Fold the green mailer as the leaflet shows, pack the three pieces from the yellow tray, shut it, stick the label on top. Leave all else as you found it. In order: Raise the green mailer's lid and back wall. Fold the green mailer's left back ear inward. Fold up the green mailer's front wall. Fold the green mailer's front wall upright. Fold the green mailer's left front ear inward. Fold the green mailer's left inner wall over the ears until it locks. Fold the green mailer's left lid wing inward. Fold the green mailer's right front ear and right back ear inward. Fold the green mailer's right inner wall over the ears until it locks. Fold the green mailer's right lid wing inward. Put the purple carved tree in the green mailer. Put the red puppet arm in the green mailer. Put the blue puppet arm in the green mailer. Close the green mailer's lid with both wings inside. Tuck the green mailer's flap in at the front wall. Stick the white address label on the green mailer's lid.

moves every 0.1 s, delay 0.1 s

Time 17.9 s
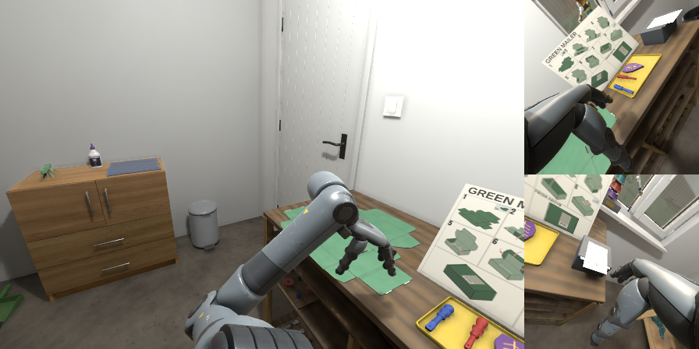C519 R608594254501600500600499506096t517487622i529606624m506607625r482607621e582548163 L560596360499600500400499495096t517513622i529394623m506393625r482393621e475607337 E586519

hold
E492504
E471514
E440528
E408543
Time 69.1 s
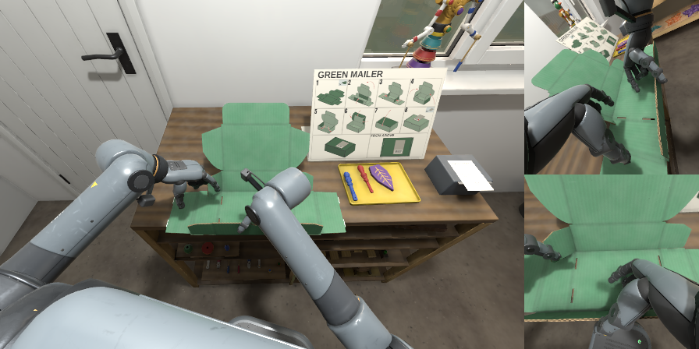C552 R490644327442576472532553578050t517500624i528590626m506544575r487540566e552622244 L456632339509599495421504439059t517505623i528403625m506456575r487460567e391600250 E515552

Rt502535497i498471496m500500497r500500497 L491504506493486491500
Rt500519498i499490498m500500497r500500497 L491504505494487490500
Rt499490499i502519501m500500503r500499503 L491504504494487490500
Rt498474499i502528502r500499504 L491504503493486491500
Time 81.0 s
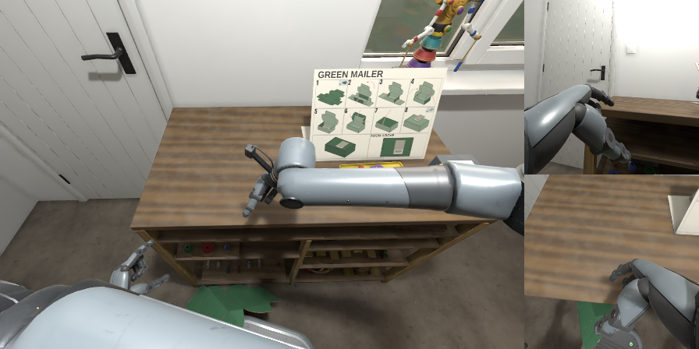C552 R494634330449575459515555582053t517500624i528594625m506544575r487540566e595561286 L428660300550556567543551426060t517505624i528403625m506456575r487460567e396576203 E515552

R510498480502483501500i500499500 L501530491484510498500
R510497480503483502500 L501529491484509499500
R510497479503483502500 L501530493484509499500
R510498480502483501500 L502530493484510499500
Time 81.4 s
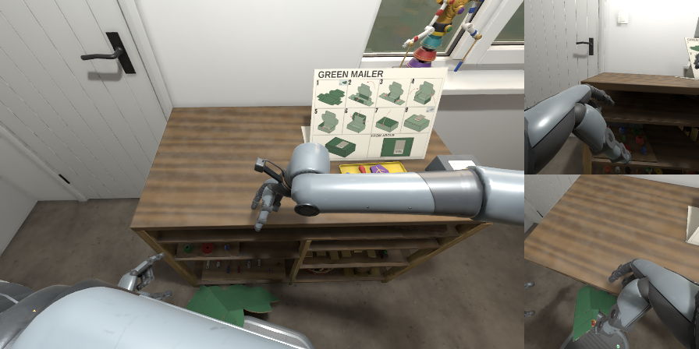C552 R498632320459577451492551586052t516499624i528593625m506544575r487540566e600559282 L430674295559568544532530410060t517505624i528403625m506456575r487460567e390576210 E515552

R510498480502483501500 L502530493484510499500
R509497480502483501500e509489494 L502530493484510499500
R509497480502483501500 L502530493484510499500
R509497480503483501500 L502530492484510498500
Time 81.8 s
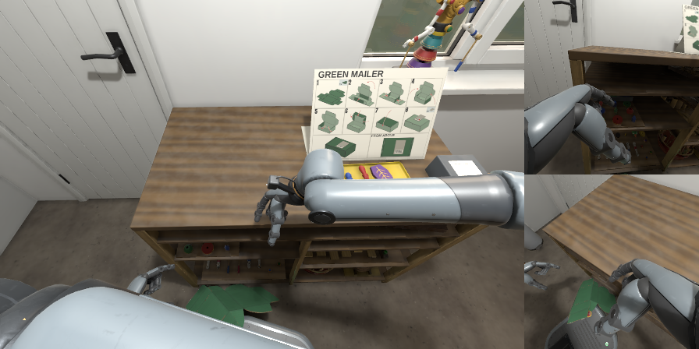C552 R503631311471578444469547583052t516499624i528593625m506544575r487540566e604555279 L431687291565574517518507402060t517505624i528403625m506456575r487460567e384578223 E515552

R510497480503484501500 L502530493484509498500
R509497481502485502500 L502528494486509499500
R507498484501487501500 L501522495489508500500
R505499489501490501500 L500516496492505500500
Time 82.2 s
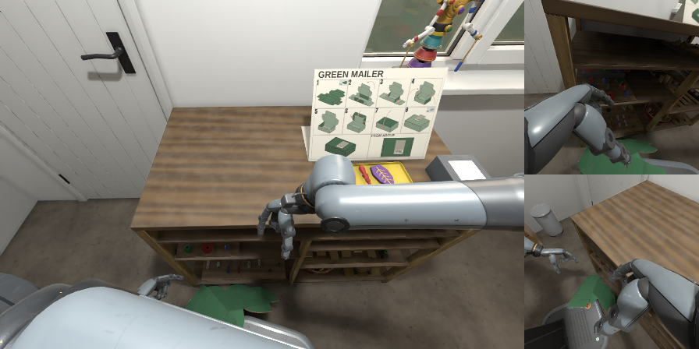C552 R507630302483580443450543575052t516499624i528593625m506544575r487540566e607553276 L432700286567573491504485401060t517505624i528403625m506456575r487460567e381582239 E515552

R503499494 L500508498495502500500
R501500498500498500500
hold
hold
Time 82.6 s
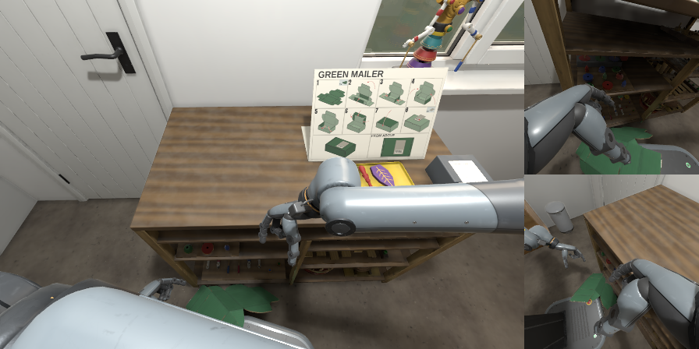C552 R508630300487581442444542571052t516499624i528593625m506544575r487540566e608553275 L432703285567573485501479402060t517505624i528403625m506456575r487460567e380582242 E515552

hold
hold
R500499499 L501499499
R500499498
L500499499
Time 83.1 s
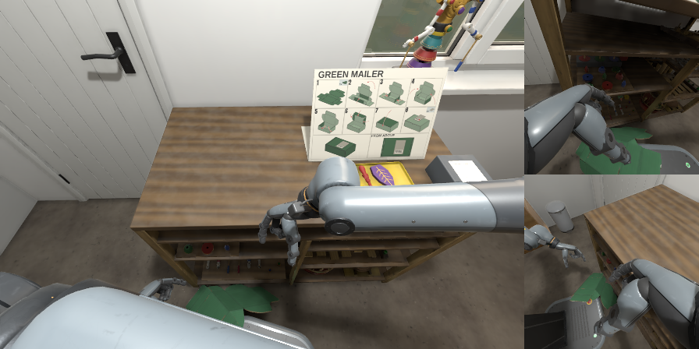C552 R508630300487580442444542571052t516499624i528593625m506544575r487540566e608552275 L432703285567573485501479402060t517505624i528403625m506456575r487460567e380582242 E515552

hold
hold
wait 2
R500499501501499501500
R499497502502498502500e502506497
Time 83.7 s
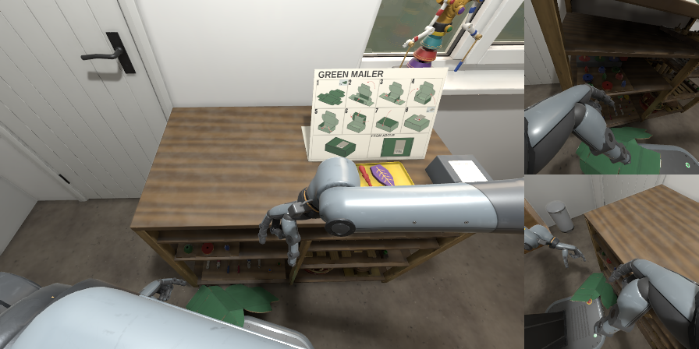C552 R508630300487581442444542571052t516499624i528593625m506544575r487540566e608552275 L432703285567573485501479402060t517505624i528403625m506456575r487460567e380582242 E515552

R499495504503496502500e505511494
R501493505504494503500e505515492
R503492507505493504500e507520488
R506492509506493505500e507524485
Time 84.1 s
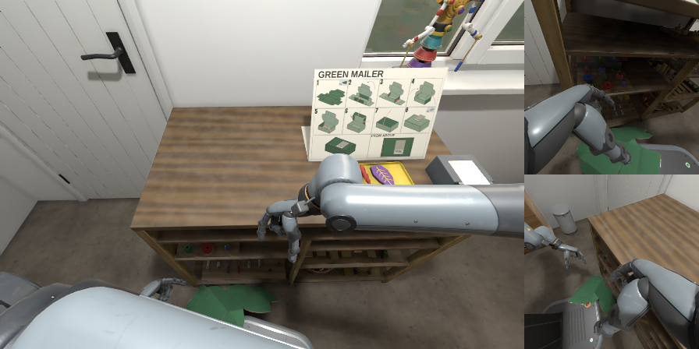C552 R508627302488583446437536569052t516499624i528593625m506544575r487540566e610559271 L432703285567573485501479402060t517505624i528403625m506456575r487460567e380582242 E515552

R510491511507492505500e508525482
R516491513508492505500e508527478
R523493514509492504500e508528474
R530495514509492503500e508528470
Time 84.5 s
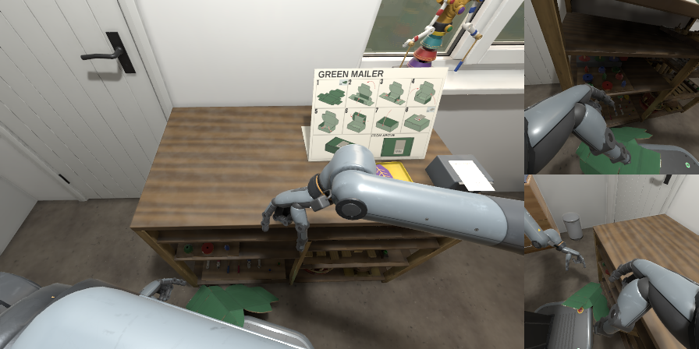C552 R514623307487588454427523565052t516499624i528593625m506544575r487540566e614571262 L432703285567573485501479402060t517505624i528403625m506456575r487460567e380582242 E515552

R537496512510493502500e507527467
R545499510510493500500e507524464
R552502507509493499500e505522462
R557504502509493497500e504519459
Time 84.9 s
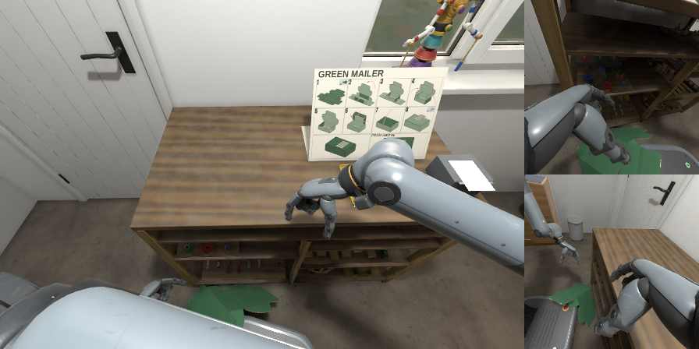C552 R532622313490594467420512559052t516499624i528593625m506544575r487540566e616581246 L432702285567573485501479402060t517505624i528403625m506456575r487460567e380582242 E515552

R561506497508494496500e503516458
R563507492507494495500e501512459
R563507486505493493500e500508461
R563507482504493492500e500504462
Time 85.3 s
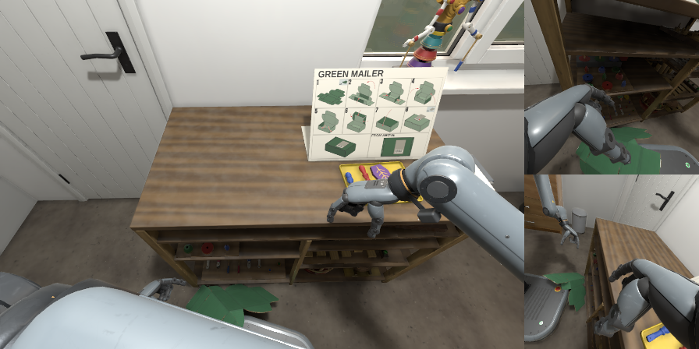C552 R559625311498598478416510553052t516499624i528593625m506544575r487540566e617587227 L432703285567573485501479402060t517505624i528403625m506456575r487460567e380582242 E515552

R558506479503494493500e499502464
R553504476502494493500e498500467
R548503475501494493500e498498471 L500500500
R541501477500495494500e499496476
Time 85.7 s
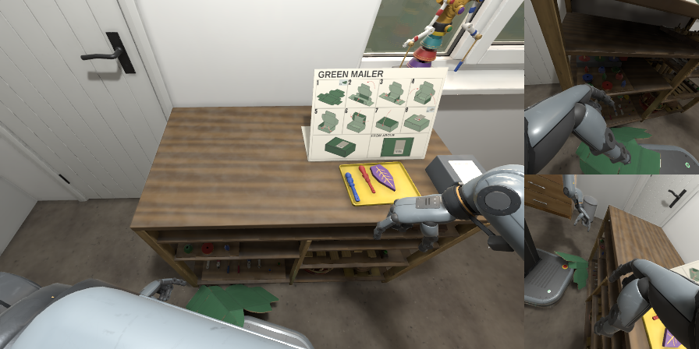C552 R584628301510598483413517546052t516499624i528593625m506544575r487540566e615587212 L432703285567573485501479402060t517505624i528403625m506456575r487460567e380582242 E515552

R533500480500495495500e499496481
R525500484499496495500e499496486
R517500488499497496500e499497491
R510499493
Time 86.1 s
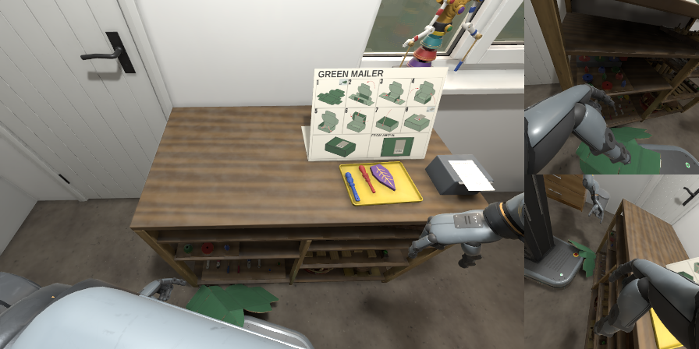C552 R598628292518597484411523540052t516499624i528593625m506544575r487540566e615585205 L432703285567573485501479402060t517505624i528403625m506456575r487460567e380582242 E515552

hold
hold
hold
R500500500 Li500499500
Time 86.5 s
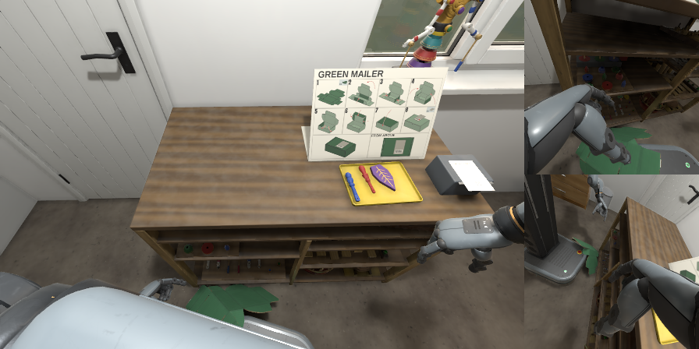C552 R600628291519597484411524539052t516499624i528593625m506544575r487540566e615585204 L432703285567573485501479402060t517505624i528403625m506456575r487460567e380582242 E515552

Lt500502500i500497500m500499510r500501504
Lt500504499i501495499m500488532r501501521
Lt500506499i501494499m500459546r499477547
Lt500505498i501495498m500446535r496442548
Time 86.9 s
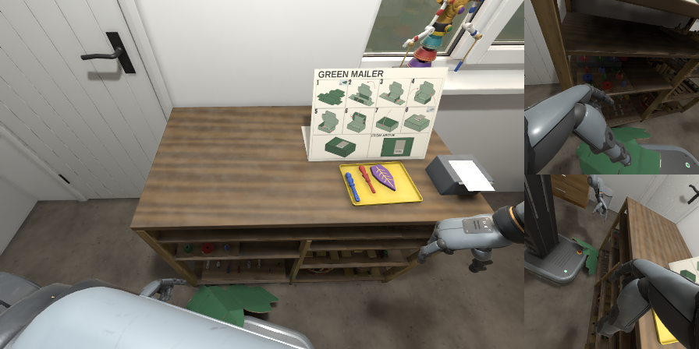C552 R600628291519597484411524539052t516499624i528593625m506544575r487540566e615585204 L432703285567573485501479402064t517507623i529399625m506455589r487462574e380582242 E515552

Lt500504499m500453516r495441529
Lm500474502r496459506
Li500499500m500488499r498482498
Lr499491499
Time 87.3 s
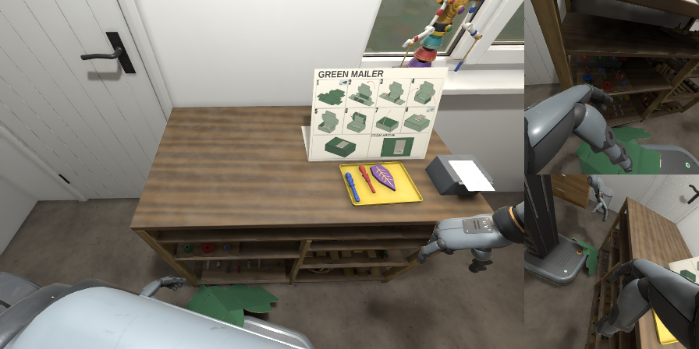C552 R600628291519597484411524539052t516499624i528593625m506544575r487540566e615585204 L432703285567573485501479402096t517513622i529394623m506396625r483399622e380582242 E515552

L500501499501502501500t500495502i499510502m500504500r500503499
L500504495504506504500t500490502i498516502m500511501r501511500
L500506491507509506500t500488501i499514500m500512500r501511500
L499507489509510508500t500489501i499511500m500511500r501511500
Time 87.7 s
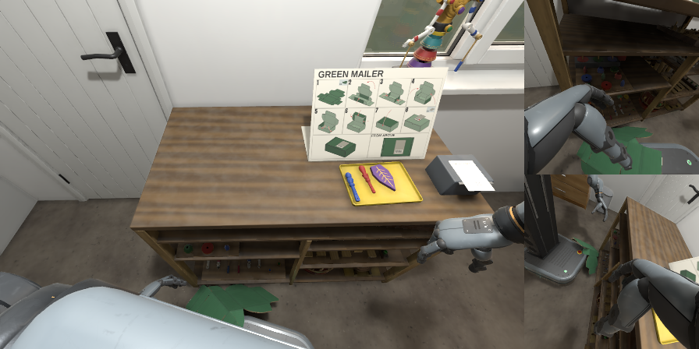C552 R600628291519597484411524539052t516499624i528593625m506544575r487540566e615585204 L432704284563576484496483402086t517507623i528407625m506401625r483403621e381583240 E515552

L500508488510512508500i499511500m500511500r501511500
L500509488510512509500i499512500m500512500r501511500
L499509488510512509500t500497498i500504500m500512500r501511500
L499508488510512509500t500493499i500504500m500505500r500505500
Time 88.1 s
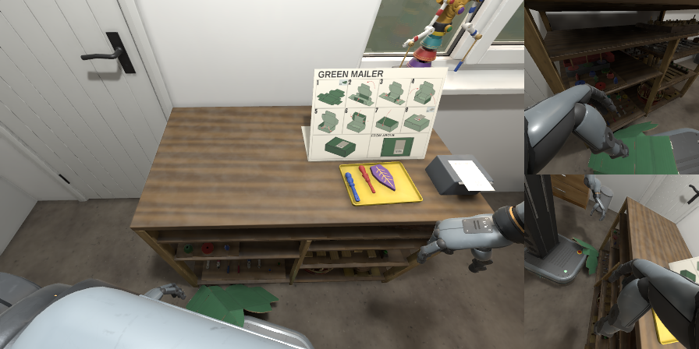C552 R600628291519597484411524539052t516499624i528593625m506544575r487540566e615585204 L431708279550585486480496402062t517497624i526421625m506416625r484416621e383585235 E515552

L500508488510512509500t500491500m500505500r500505500
L500508488509512509500t500490500
L500508489509512508500t500494499i500505499m500504499
L500508489510512508500t500501500i500501500m500501500
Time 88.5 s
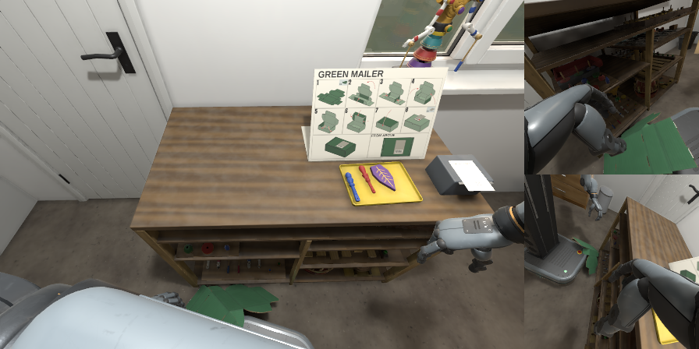C552 R600628291519597484411524539052t516499624i528593625m506544575r487540566e615585204 L430712274536593492462507408047t517487624i526423625m506422625r485422621e386588230 E515552

L500507488510512509500t500498500i500499500
L499507488509512509500
L500507490509512509500
L500507490509512509500
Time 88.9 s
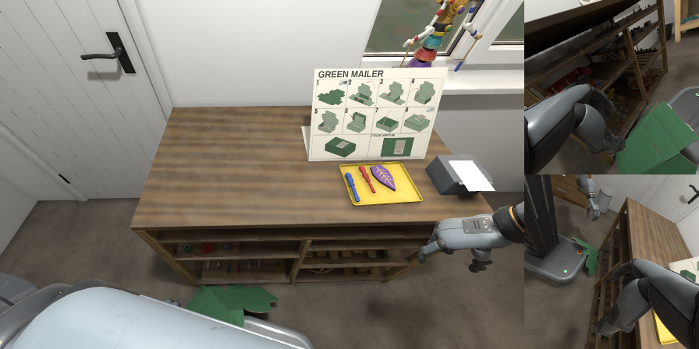C552 R600628291519597484411524539052t516499624i528593625m506544575r487540566e615585204 L430715269523597501444514419045t517484624i526423625m506423625r485423621e389589225 E515552

L501507489510512509500
L501506489510512509500
L501506489509512509500
L500506490509512509500
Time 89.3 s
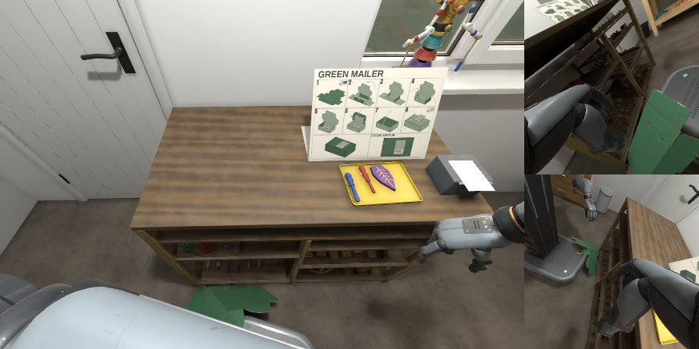C552 R600628291519597484411524539052t516499624i528593625m506544575r487540566e615585204 L429718265511599512428517433044t517484624i526423625m506423625r485423621e393591220 E515552

L501505490510512509500
L502505490509512509500
L502505490509512509500
L502504490510512509500e507502494
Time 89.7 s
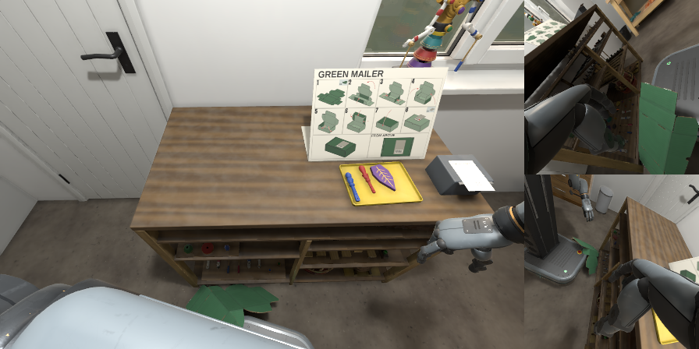C552 R600628291519597484411524539052t516499624i528593625m506544575r487540566e615585204 L430720261501597526415514450044t517484624i526423625m506423625r485423621e397593216 E515552

L502504490509512509500e507502494
L502504491509512509500
L502503491509512509500
L504502490509512509500
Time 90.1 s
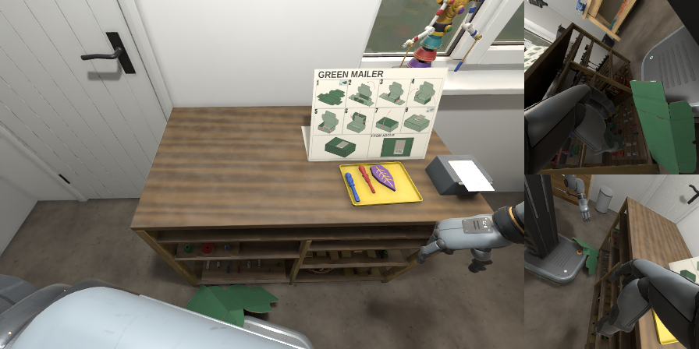C552 R600628291519597484411524539052t516499624i528593625m506544575r487540566e615585204 L430722258495592539406509466044t517484624i526423625m506423625r485423621e400594214 E515552

L503503490510512509500
L503503491510512509500
L504502491509512509500
L505501490509512509500
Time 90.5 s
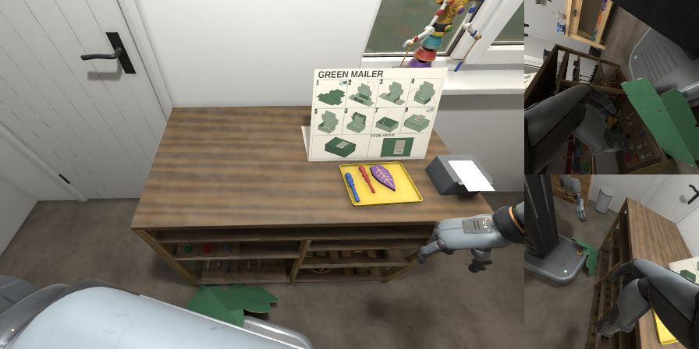C552 R600628291519597484411524539052t516499624i528593625m506544575r487540566e615585204 L431723254492583555401498488044t517484624i526423625m506423625r485423621e406595209 E515552

L505501490509512509500
L505500491509512509500
L506500492510512509500
L507500491510512509500
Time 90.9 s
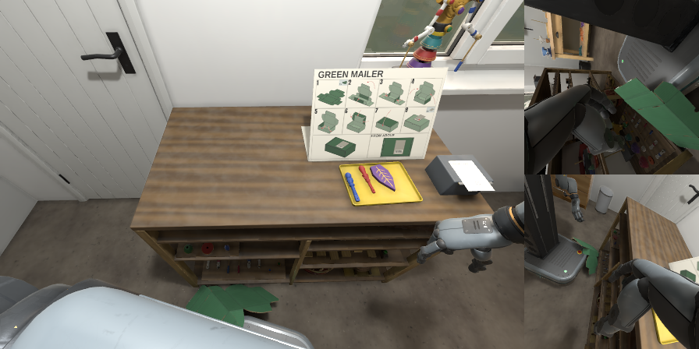C552 R600628291519597484411524539052t516499624i528593625m506544575r487540566e615585204 L434723250493573568401485505044t517484624i526423625m506423625r485423621e410596205 E515552

L507500491509512509500
L507500490509512509500
L508499491510512509500
L507498491510512509500
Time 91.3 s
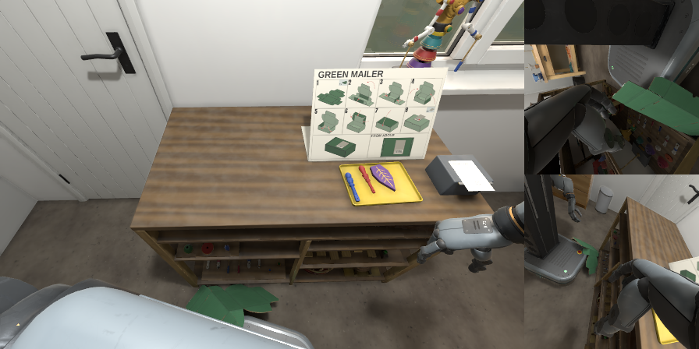C552 R600628291519597484411524539052t516499624i528593625m506544575r487540566e615585204 L437722246497561579407470520044t517484624i526423625m506423625r485423621e415596202 E515552

L508498491509512509500
L509498490509512508500
L510498490510512508500
L510498490510512509500
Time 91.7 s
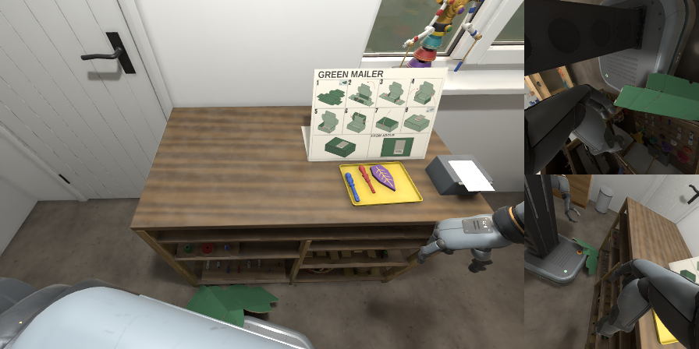C552 R600628291519597484411524539052t516499624i528593625m506544575r487540566e615585204 L441721242506548587416455531044t517484624i526423625m506423625r485423621e420596200 E515552

L510497491510512509500
L510497491510512509500
L510497491509511508500
L508498492508510507500
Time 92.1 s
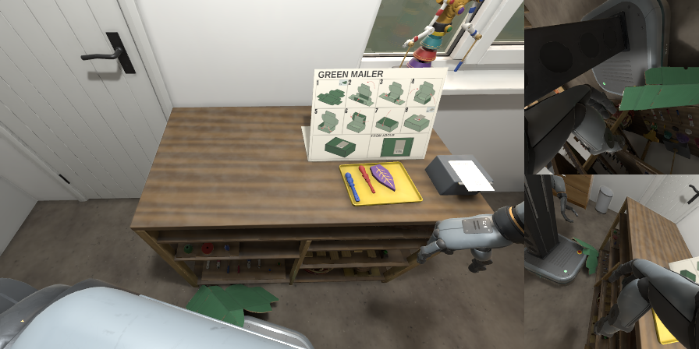C552 R600628291519597484411524539052t516499624i528593625m506544575r487540566e615585204 L445719239516537592428441536044t517484624i526423625m506423625r485423621e424597199 E515552

L506498494507508506500
L503499497
hold
hold
